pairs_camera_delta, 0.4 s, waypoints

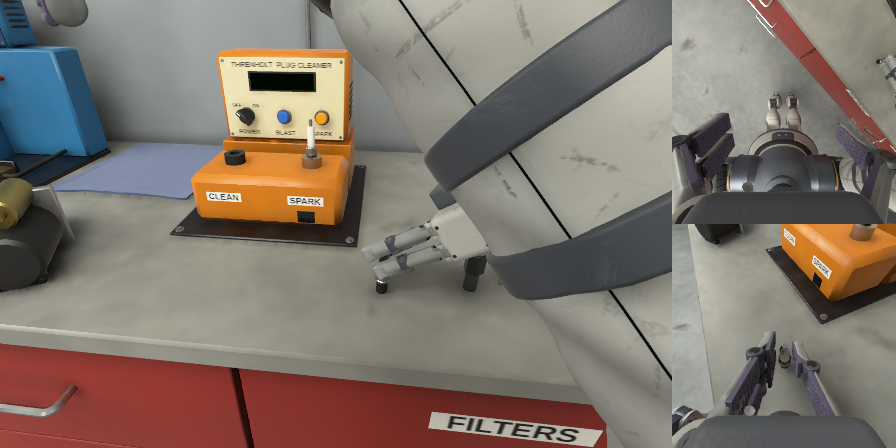R 64 37 457, -65 36 67, 53 -42 74, 21. L -147 -50 92, 0 86 50, 79 -31 54, 120. Camera 325, 0 -87 -50

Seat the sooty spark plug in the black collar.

R: position x=+0 y=-6 z=-2 grip=-20 | L: position x=+0 y=+0 z=+0
